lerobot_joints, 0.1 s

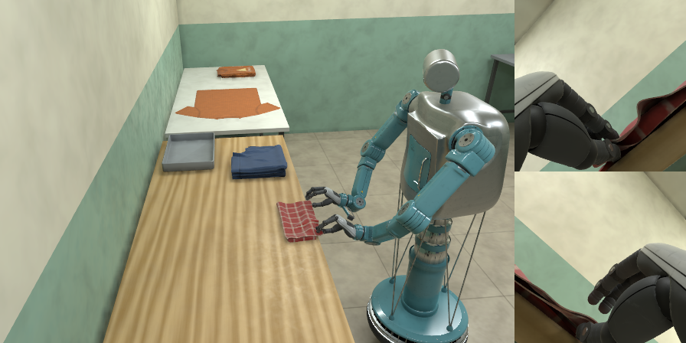R joints 34 20 -83 68 -86 -78 131, 537 -113 28, 95 0 -31, 31 0 95, 23, tips 15 28 125, 21 65 125, 4 66 125. L joints 49 14 -113 64 -62 -94 135, 536 92 20, 95 0 -32, -32 0 -95, 0, tips 15 -37 126, 22 -50 126, 4 -48 126. Torso joints 318. Base. Camera 873 1469 1018, -6 -88 -46, -100 8 -2
{"right_j1.pos": 34.2, "right_j2.pos": 20.0, "right_j3.pos": -83.4, "right_j4.pos": 68.4, "right_j5.pos": -86.3, "right_j6.pos": -78.2, "right_j7.pos": 130.8, "right_grip.pos": 24, "right_thumb_x.pos": 15.3, "right_thumb_y.pos": 27.7, "right_thumb_z.pos": 124.6, "right_index_x.pos": 21.1, "right_index_y.pos": 65.4, "right_index_z.pos": 125.4, "right_middle_x.pos": 4.0, "right_middle_y.pos": 65.7, "right_middle_z.pos": 124.9, "left_j1.pos": 49.1, "left_j2.pos": 13.7, "left_j3.pos": -112.7, "left_j4.pos": 64.4, "left_j5.pos": -62.0, "left_j6.pos": -93.9, "left_j7.pos": 134.8, "left_grip.pos": 0, "left_thumb_x.pos": 15.0, "left_thumb_y.pos": -37.1, "left_thumb_z.pos": 125.6, "left_index_x.pos": 22.2, "left_index_y.pos": -50.0, "left_index_z.pos": 125.6, "left_middle_x.pos": 4.0, "left_middle_y.pos": -47.9, "left_middle_z.pos": 126.1, "t1.pos": 318.1, "forward.pos": 0.0, "left.pos": 0.0, "turn_left.pos": 0.0}

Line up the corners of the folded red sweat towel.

{"right_j1.pos": 34.5, "right_j2.pos": 20.2, "right_j3.pos": -83.2, "right_j4.pos": 68.9, "right_j5.pos": -86.0, "right_j6.pos": -77.7, "right_j7.pos": 130.5, "right_grip.pos": 24, "right_thumb_x.pos": 15.3, "right_thumb_y.pos": 27.8, "right_thumb_z.pos": 124.6, "right_index_x.pos": 21.0, "right_index_y.pos": 65.4, "right_index_z.pos": 125.3, "right_middle_x.pos": 4.0, "right_middle_y.pos": 65.8, "right_middle_z.pos": 124.9, "left_j1.pos": 49.1, "left_j2.pos": 13.7, "left_j3.pos": -112.7, "left_j4.pos": 64.4, "left_j5.pos": -62.0, "left_j6.pos": -93.9, "left_j7.pos": 134.8, "left_grip.pos": 0, "left_thumb_x.pos": 16.6, "left_thumb_y.pos": -57.1, "left_thumb_z.pos": 118.6, "left_index_x.pos": 20.0, "left_index_y.pos": -40.4, "left_index_z.pos": 121.8, "left_middle_x.pos": 4.7, "left_middle_y.pos": -41.7, "left_middle_z.pos": 122.5, "t1.pos": 318.0, "forward.pos": 0.1, "left.pos": 0.0, "turn_left.pos": 0.0}
